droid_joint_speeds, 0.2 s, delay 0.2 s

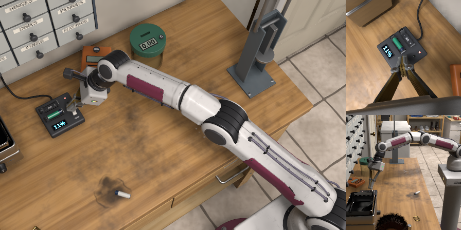R joints -25 62 39 22 54 -50, 731 421 61, 26 45 -85, 90 -42 6, 0. Camera 73 590 1319, 33 -30 -89, -56 -83 8

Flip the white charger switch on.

[0.00, 0.00, -0.04, -0.01, 0.04, 0.01, 1.00]
